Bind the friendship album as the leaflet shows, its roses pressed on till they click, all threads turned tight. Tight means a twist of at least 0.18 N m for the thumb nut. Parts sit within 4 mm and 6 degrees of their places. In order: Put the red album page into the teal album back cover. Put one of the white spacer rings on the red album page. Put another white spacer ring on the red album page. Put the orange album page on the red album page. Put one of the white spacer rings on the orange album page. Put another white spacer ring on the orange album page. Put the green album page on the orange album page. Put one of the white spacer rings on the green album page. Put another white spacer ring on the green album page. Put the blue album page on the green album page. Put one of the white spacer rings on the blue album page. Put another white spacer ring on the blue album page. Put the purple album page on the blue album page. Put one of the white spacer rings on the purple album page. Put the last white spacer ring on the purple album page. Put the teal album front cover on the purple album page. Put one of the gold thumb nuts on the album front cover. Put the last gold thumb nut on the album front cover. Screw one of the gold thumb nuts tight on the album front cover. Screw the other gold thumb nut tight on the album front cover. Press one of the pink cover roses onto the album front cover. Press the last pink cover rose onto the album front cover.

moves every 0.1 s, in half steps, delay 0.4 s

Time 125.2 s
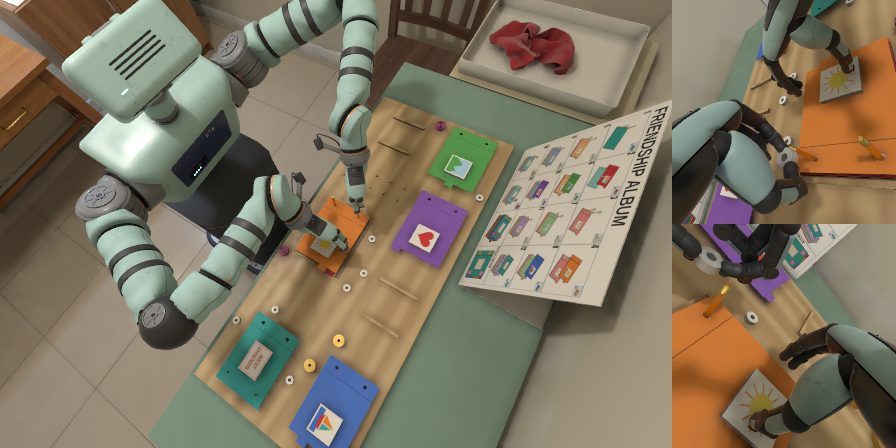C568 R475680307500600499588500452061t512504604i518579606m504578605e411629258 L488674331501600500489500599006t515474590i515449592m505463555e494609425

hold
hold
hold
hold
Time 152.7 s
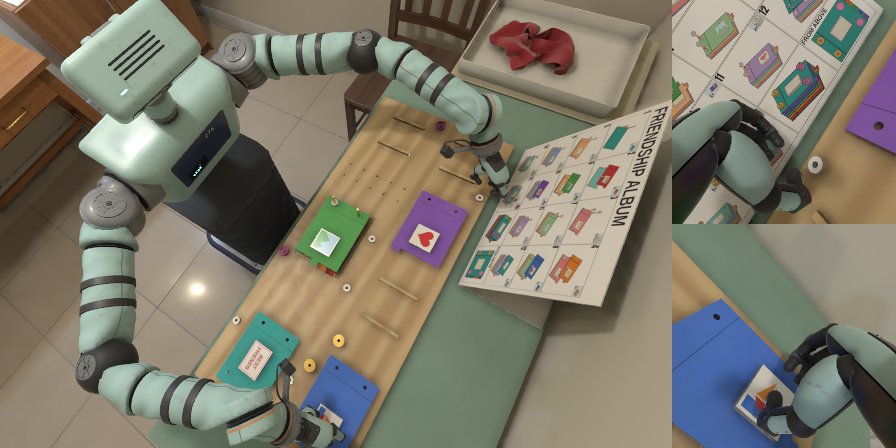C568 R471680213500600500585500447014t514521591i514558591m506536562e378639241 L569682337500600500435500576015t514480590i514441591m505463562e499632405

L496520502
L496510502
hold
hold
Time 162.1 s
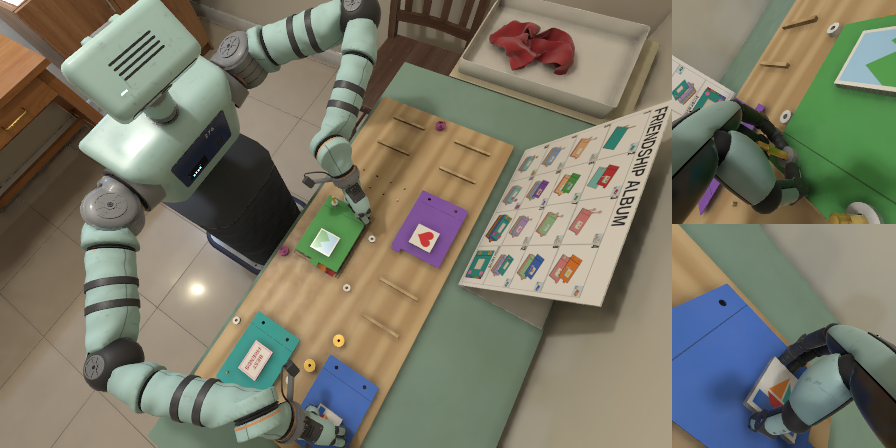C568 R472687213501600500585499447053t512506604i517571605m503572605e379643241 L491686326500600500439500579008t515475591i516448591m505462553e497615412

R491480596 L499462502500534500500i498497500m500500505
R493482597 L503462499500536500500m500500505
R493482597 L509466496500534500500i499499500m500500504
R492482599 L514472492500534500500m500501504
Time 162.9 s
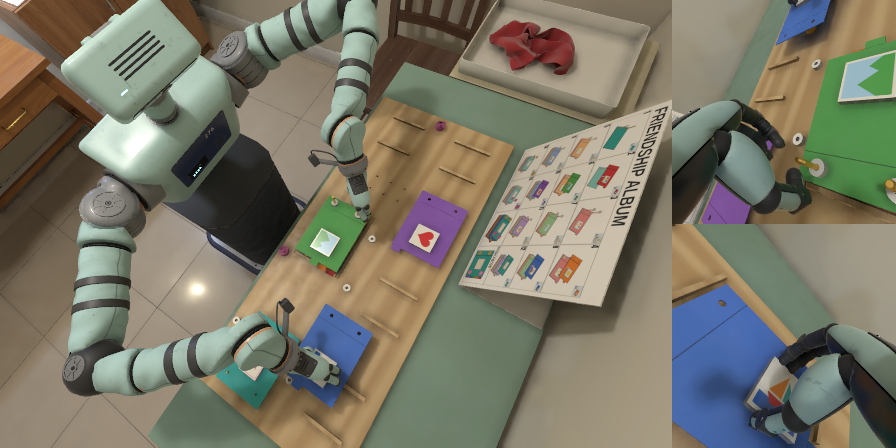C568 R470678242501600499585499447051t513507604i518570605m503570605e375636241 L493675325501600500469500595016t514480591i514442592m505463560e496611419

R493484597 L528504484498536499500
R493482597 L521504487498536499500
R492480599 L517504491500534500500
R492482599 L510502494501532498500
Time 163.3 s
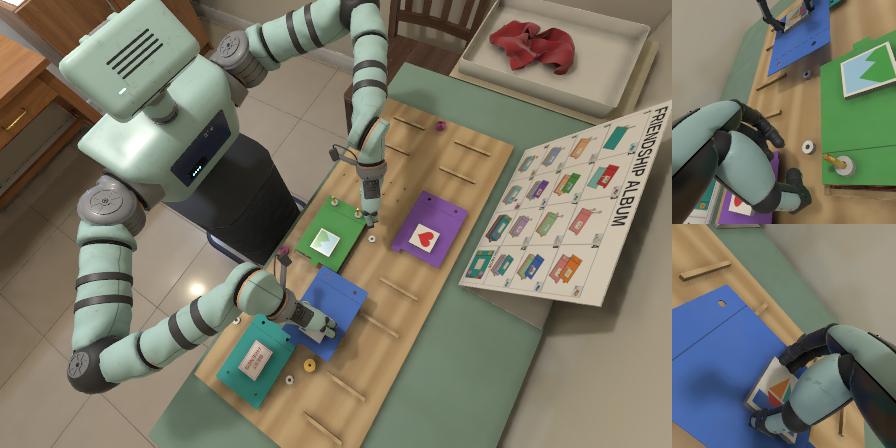C568 R468675264501600500585499447051t513507604i518570605m503570605e380634242 L499675321500600501496499600015t514480591i514441592m505463562e497615417

R492484590 L504500498499520497500
R494484579 L500498500498506499500
R495486562
R494490543
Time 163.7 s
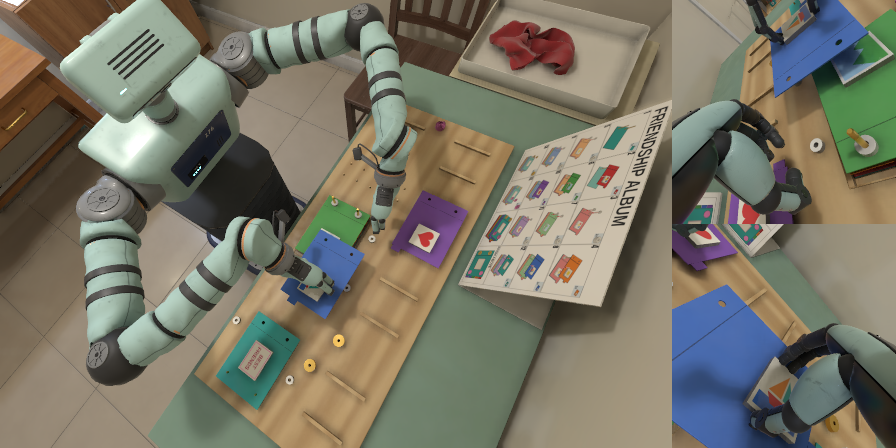C568 R467672288501600500585499447051t513507604i518570605m503570605e394629247 L504676318500600501526499597015t514480591i514441592m505463562e499624411

R494494522
hold
hold
L497496501
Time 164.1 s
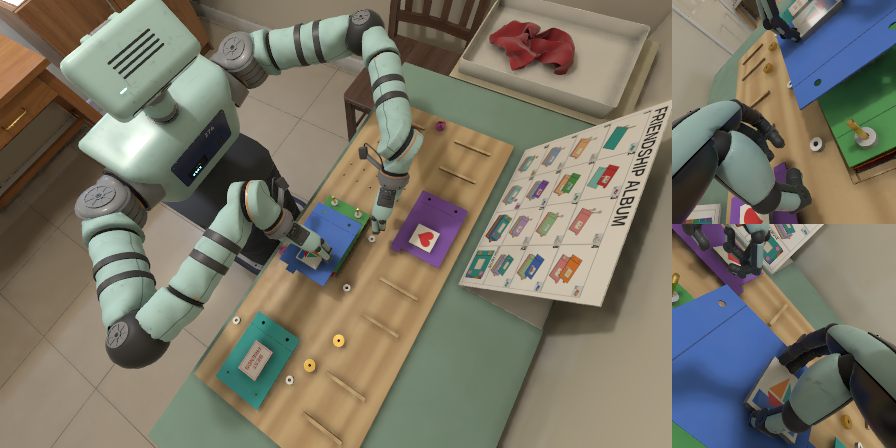C568 R466670301501600500585499447051t513507604i518570605m503570605e402625252 L505676318500600500528500596015t514480591i514441592m505463562e499625411

hold
hold
R521502532500498500500
R537508560501498498500
R527508545
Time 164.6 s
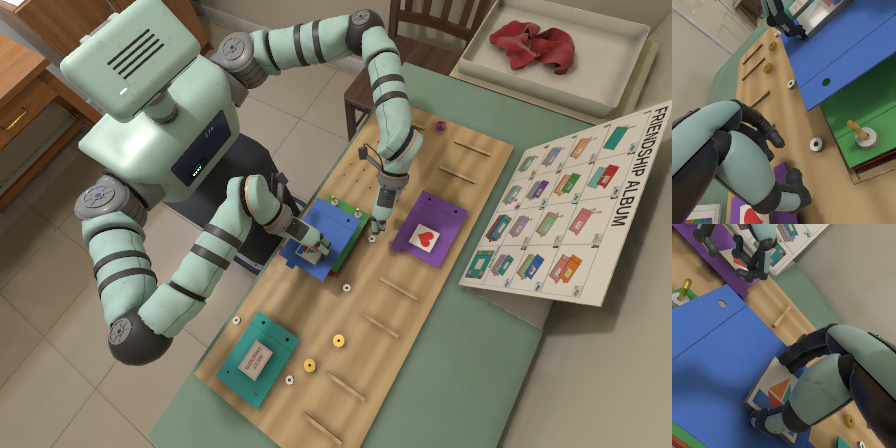C568 R466669303500600500585500447051t513507604i518570605m503570605e403624253 L505676318500600500528500596015t514480591i514441592m505463562e499625411

R507506516
R498504499
hold
R497500501
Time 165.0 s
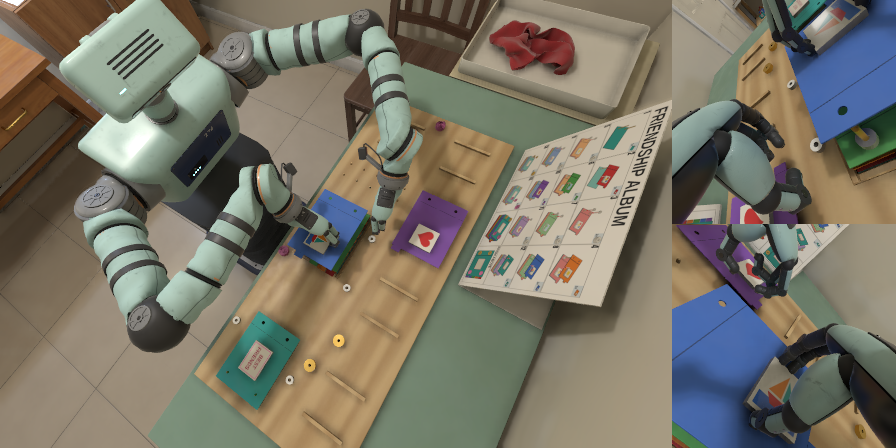C568 R471671311500600500585500448051t513507604i518570605m503570605e410624258 L505676318500600500528500596015t514480591i514441592m505463562e499625411

R497500505
R496500502
hold
R497502498
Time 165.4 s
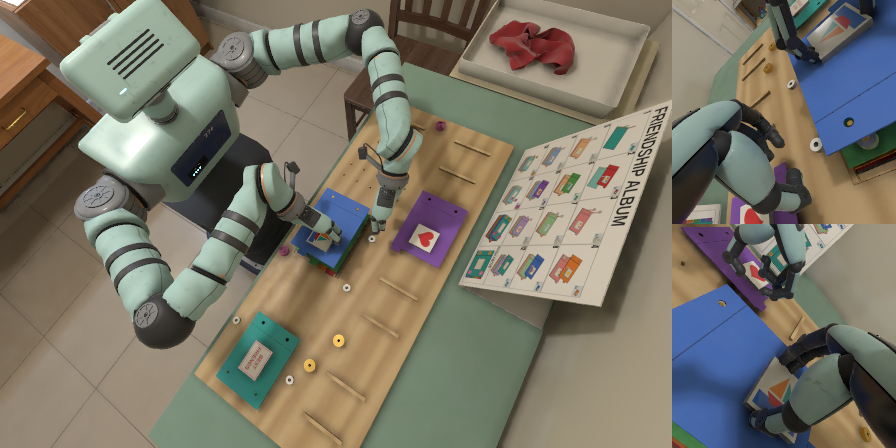C568 R472672311501600500585499448051t513507604i518570605m503570605e412625259 L505676318500600500528500596015t514480591i514441592m505463562e499625411

R498504499
R499502502
hold
hold
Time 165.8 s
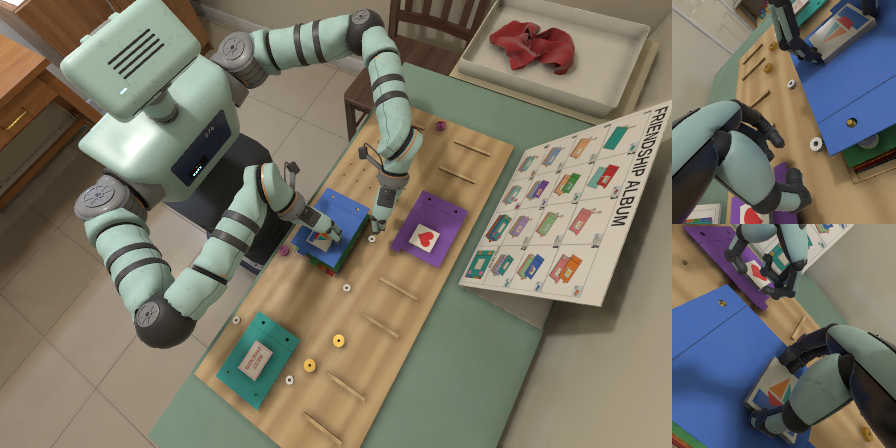C568 R471673311501600500585499448051t513507604i518570605m503570605e412625259 L505676318500600500528500596015t514480591i514441592m505463562e499625411

hold
hold
hold
R497496498
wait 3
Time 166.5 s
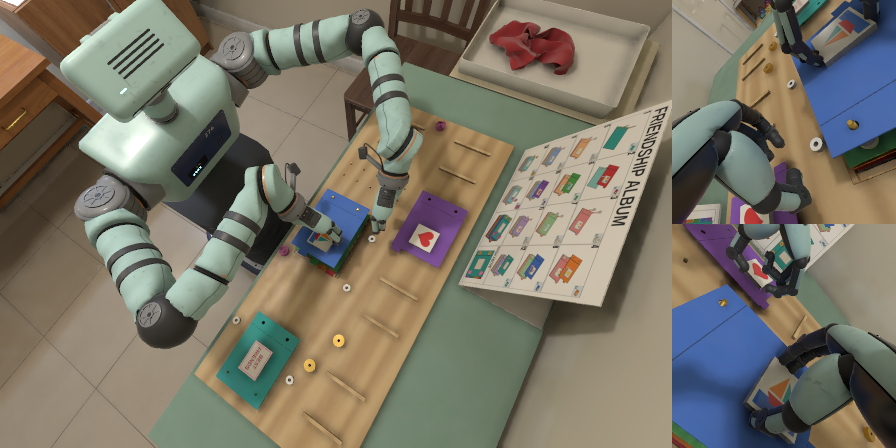C568 R471674311501600500585499448051t513507604i518570605m503570605e412626259 L505676318500600500528500596015t514480591i514441592m505463562e499625411

R500502500
R500506500
R498506503
hold
R495500501
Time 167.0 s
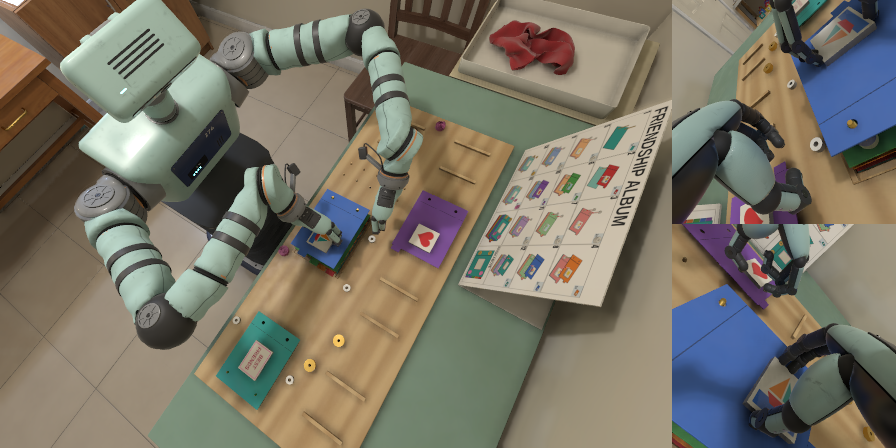C568 R471674311501600500585499448051t513507604i518570605m503570605e412626259 L505676318500600500528500596015t514480591i514441592m505463562e499625411

R496504500
R498514499
R498522499t500515499i500491500m501495500 L496498500
R497516501t500505500i500497500m500498500 L492508493
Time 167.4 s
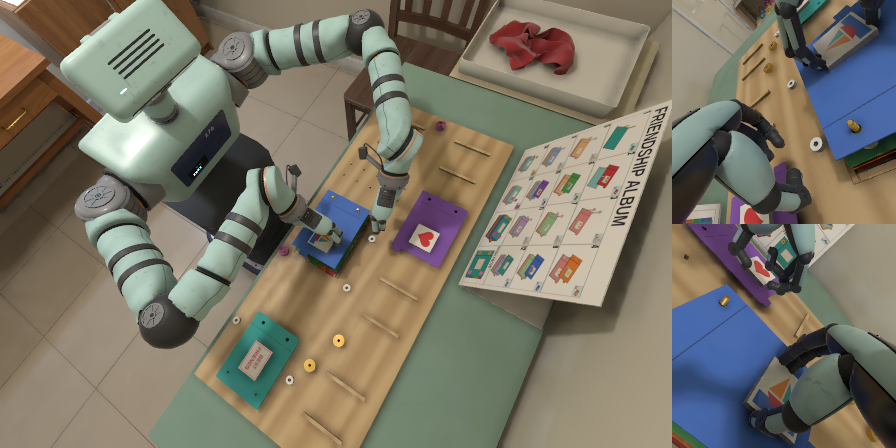C568 R472676311501600501585499448051t513507604i518570605m503570605e412627259 L505676318500600500528500596015t514480591i514441592m505463562e499625411

R499506502t500499500i500501500m500501500 L489520487
Rt500499500i500501500 L484530479
R496494500t500498500i500502500m500502500 L482534476
R491480495t500498500i500502500m500502500 L484528479e500514472
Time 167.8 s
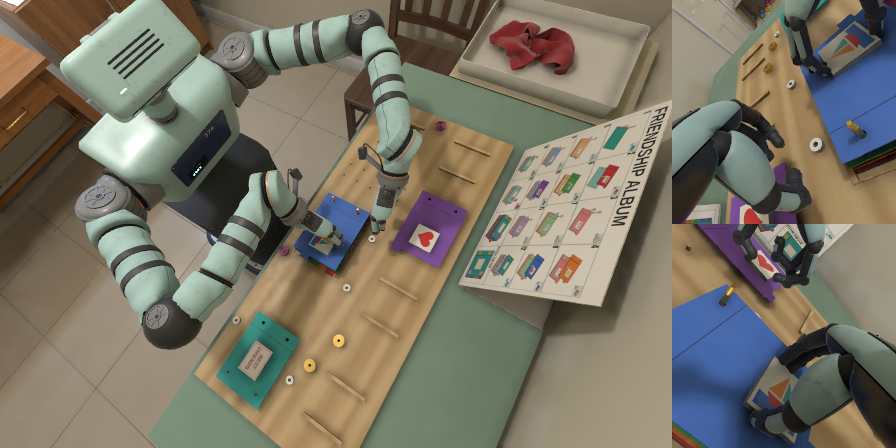C568 R471680311501600500585499448051t512507604i518570605m504571605e412630259 L504677318500600500528500596015t514480591i514441592m505463562e499625411

R484468488500498500500t500495500i500506500m500505500 L489518487
R465474473500492500500t500496500i500505500m500505500 L494508494
R449488460500488500500t500498500
R455496463500486500500
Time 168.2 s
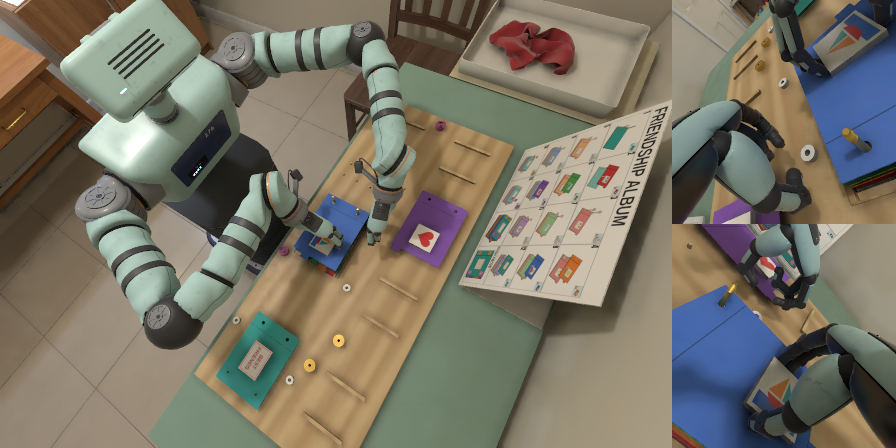C568 R471680311501600501585499448056t512504604i518572605m503572605e412630259 L501684313500600500528500596015t514480591i514441592m505463562e499628407

R469500473499484502500
R485500487
hold
R499496502500500500500
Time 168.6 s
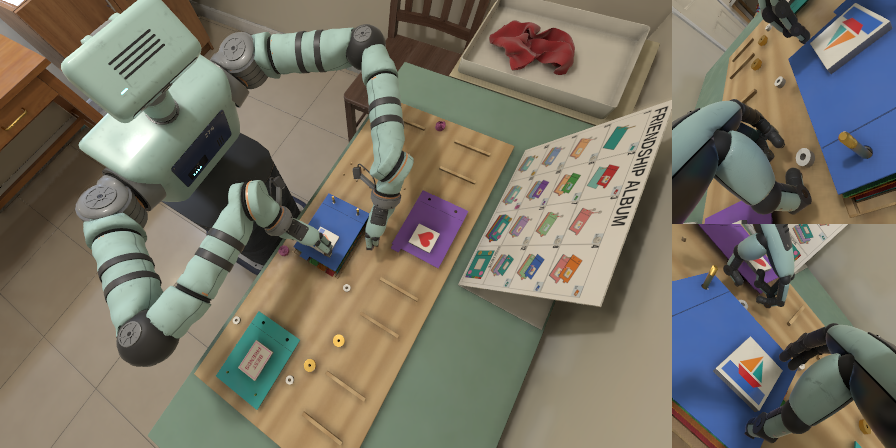C568 R463676304501600501589499454064t512501604i518577606m503577605e403628252 L501686312500600500528500596015t514480591i514441592m505463562e499629405

hold
hold
Rt500499500i499502500m500495499 L497496501
Rt501495500i498506500m500478492
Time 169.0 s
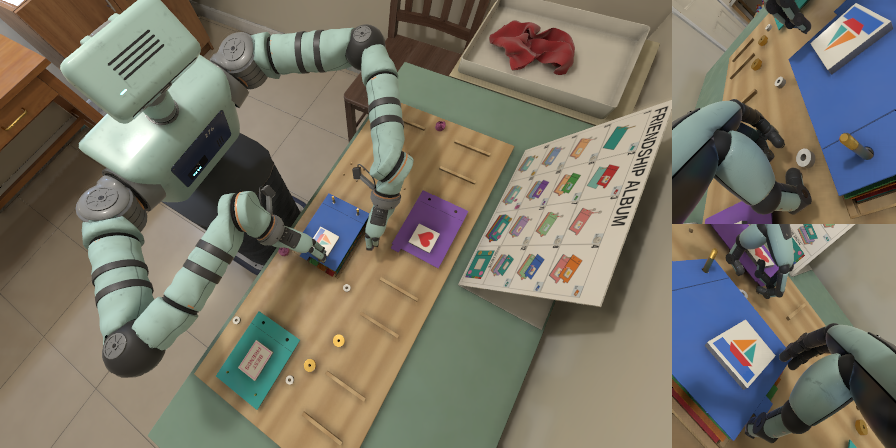C568 R461676301501600500591500459064t512501604i518577606m503578605e397630249 L501686312500600500528500596015t514480591i514441592m505463562e499629405

Rt500491500i496509499m501465478
Rt500490499i496509498m501467465
Rt500493499i498506499m500480467
Rm500492481
Ri499501500
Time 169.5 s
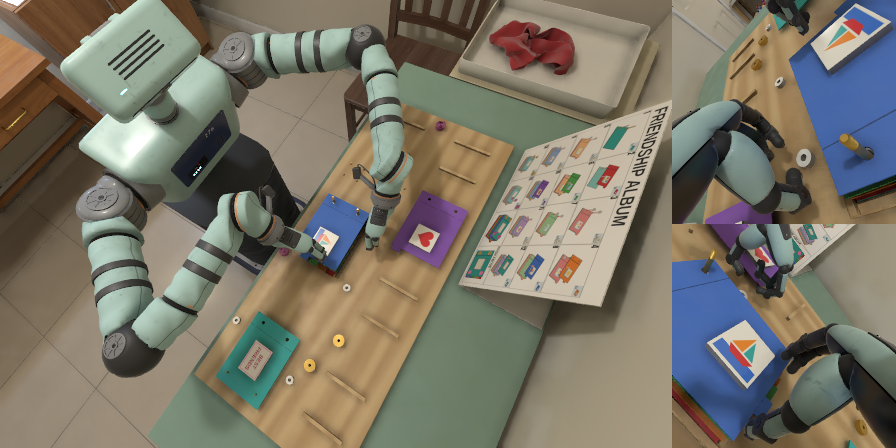C568 R461676301501600500591499459062t513498604i517582606m504564601e397630248 L501686312500600500528500596015t514480591i514441592m505463562e499629405

Ri499500500m501499495
R496496500t500502501i499497501 L497498501
R484488491t500507501i499492500 L494508499
R469482478500498500500t500510498i499489496m500500499 L491520500
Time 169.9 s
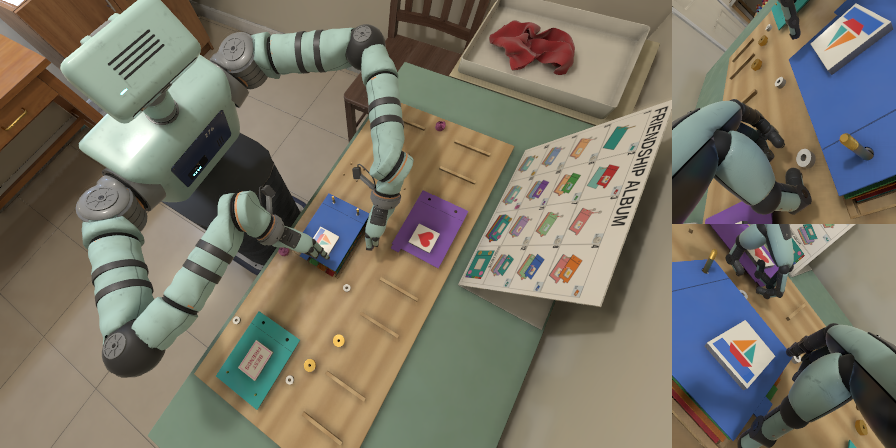C568 R461676301501600500591499459061t513490603i514588604m505537566e397630248 L501686312500600500528500596015t514480591i514441592m505463562e499629405

R450490458500486500500t500512494i500488491 L491522500
R433504444500474500500i500489487 L494520499
R425512437500468500500i501490490 L496516500
R425514434499466502500t497498492i501490494 L497510501t500497500i500503500
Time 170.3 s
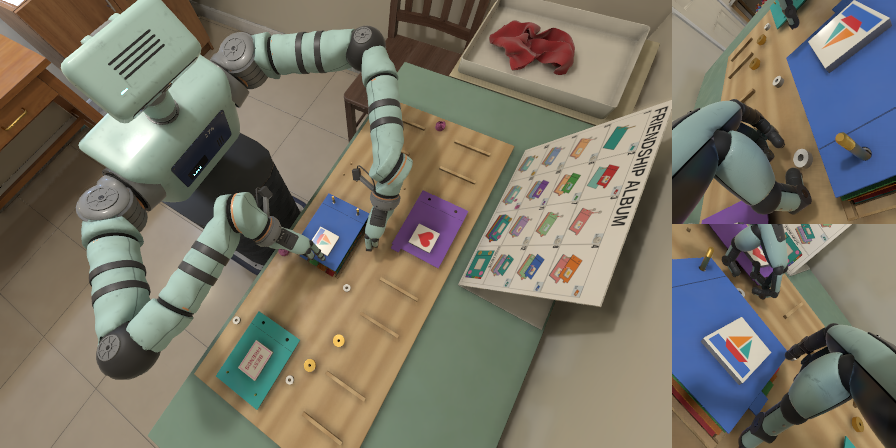C568 R458675300501600500591499459054t513493604i513582605m505537562e395629248 L500688311500600500528500596015t514480591i514441592m505463562e499630405

R424516436499468502500i501490498 Lt501495500i501505500
R424516436499468502500t499499488i500495500
R425516437501466503500t500506492i501496501 Li501505500
R427514438502466501500t501511494i500498500 Lt500498500i500505500
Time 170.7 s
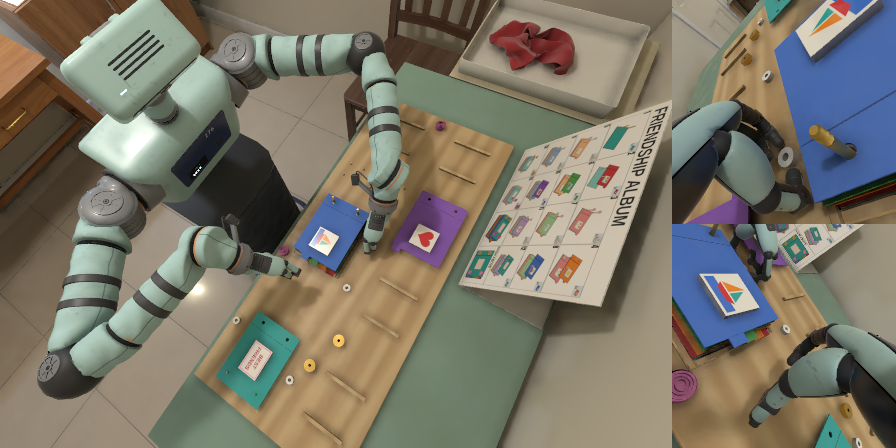C568 R444676287501600500598499478031t513509607i513568592m505537562e371630240 L499693311500600500528500596015t514480591i514441592m505463562e499632404

R431514440500468500500t501510497 Li500505500
R439512445499468502500t500507499 Lt500498500i500505500
R455510458499468502500t499498500i500497499 Lt500500499i500501499
R471506474500470500500i500499500 Lt500498498i501503498m500500498
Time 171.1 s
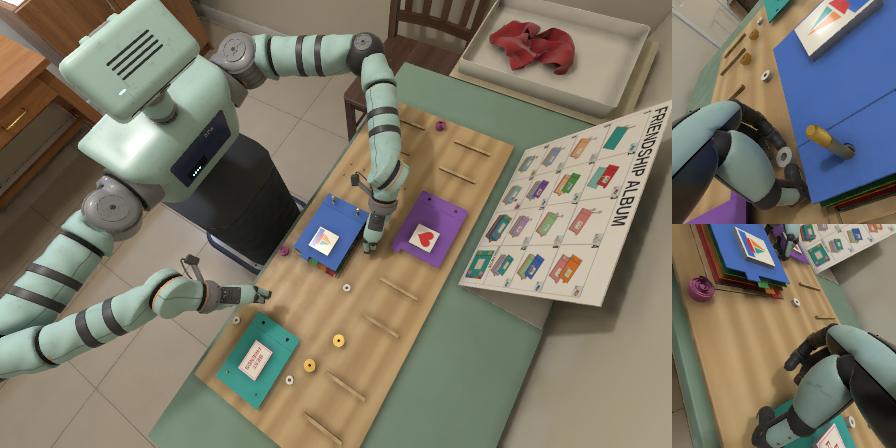C568 R427681273500600501600500504026t513510593i514560592m505537562e339621245 L499693311500600500528500596008t515476591i515446592m505463562e499633404

R485502489500480500500t501502500 Lt500496497i501505497m500500497
R494498499t501504500i500501501 L500494504
L497478505t501494498i501506498m500500497
Rt500500499i500499500 L494458506m500500497
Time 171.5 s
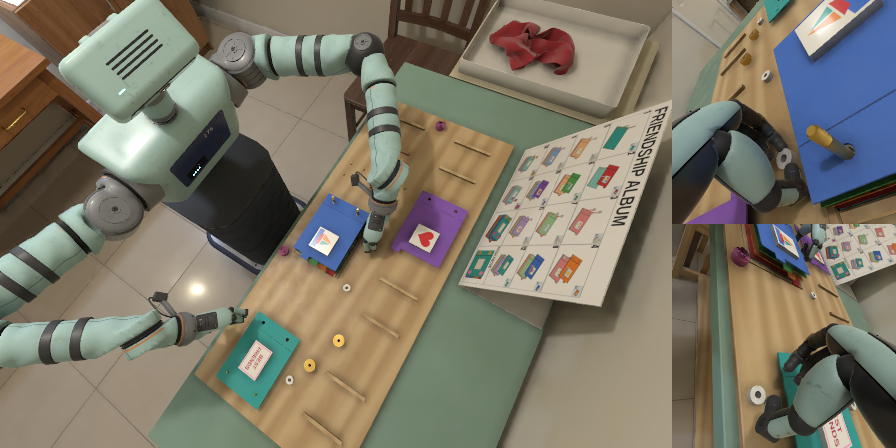C568 R415684262500600500596500527019t513516591i514558591m505537562e326611254 L499693311500600500528500596007t515476591i515448592m505463562e499633404

Rt500502500i500501500 L489436512500492500500
L480424523500484500500m500500497e495442525
Ri500501500 L471426534500480500500e491434536
L462438543499480502500
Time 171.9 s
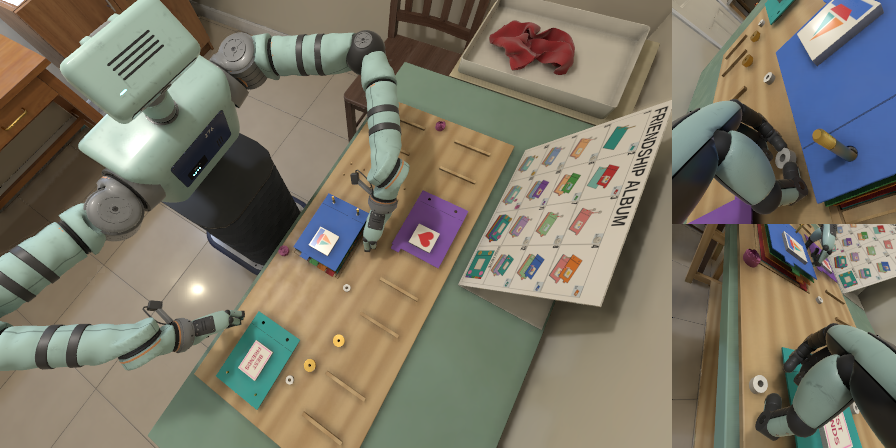C568 R414684261500600500594500533016t514519591i514558592m505537562e325611255 L499690311500600500528500596006t515475590i515449591m505463559e499632404

L452464556501480503500i501506497m500500498
L446490563502478501500
L447500562502480501500
L452504556502480501500m500499499
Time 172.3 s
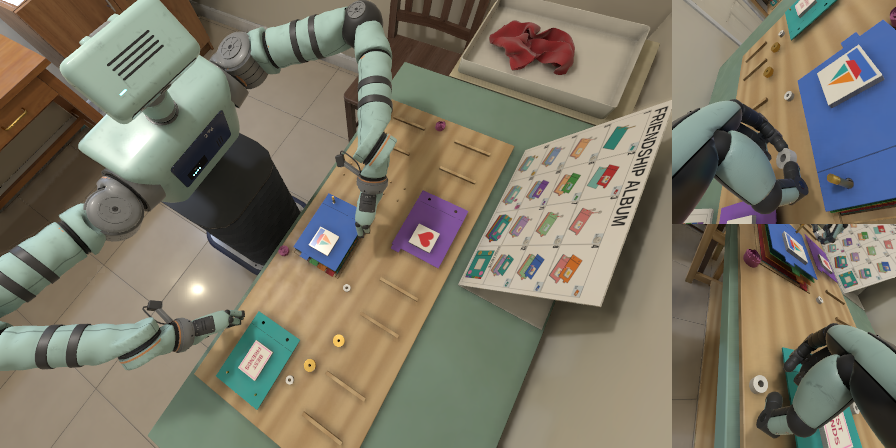C568 R414684261500600500594500533015t514520591i514559592m505537562e325611255 L494675317501600500516500599006t515475590i515449592m505463555e498620411

L462504543500480500500
L474500529499482502500
L487500515501488503500
L494500506
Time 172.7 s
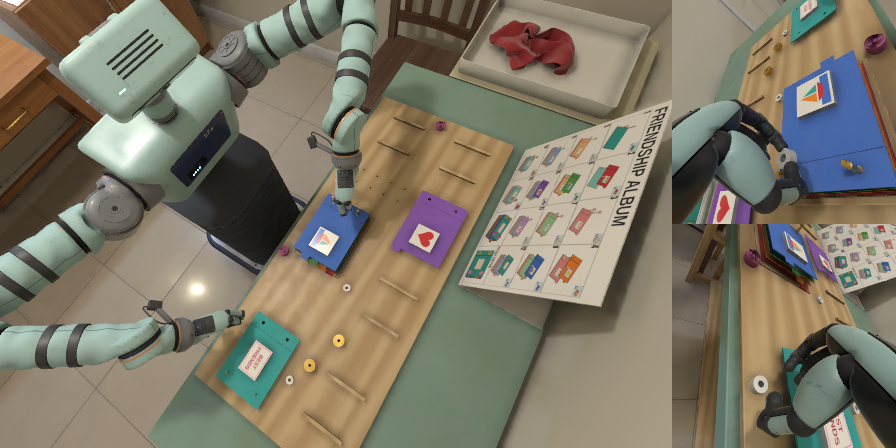C568 R414684261500600500594500533015t514520591i514559592m505537562e325611255 L483673330501600500500500600006t515475590i515449592m505463554e495611423

hold
hold
hold
hold
